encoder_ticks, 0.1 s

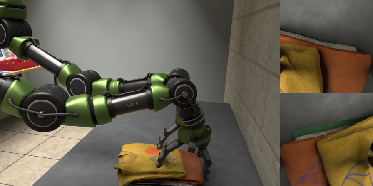R joints -14 57 45 -7 -75 -161, 762 -53 875, -22 5 -97, -97 7 22, 124, tips 0 -71 146, 12 69 147, -12 70 147. L joints -13 55 48 -6 -76 -162, 760 65 876, -22 -5 -98, 97 7 -22, 124, tips 0 71 145, 12 -70 147, -12 -70 146. Torso joints 509. Base. Camera 705 -676 1268, -11 96 -26, 99 12 1
1891,2695,2559,1971,1193,214,124,0,-71,146,12,69,147,-12,70,147,1901,2678,2594,1975,1178,203,124,0,71,145,12,-70,147,-12,-70,146,509,0,0,2048

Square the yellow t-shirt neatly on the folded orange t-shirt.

1891,2694,2561,1971,1193,215,109,0,-69,146,12,68,147,-12,68,148,1901,2678,2594,1975,1178,203,124,0,70,145,12,-69,147,-12,-70,147,509,0,0,2048
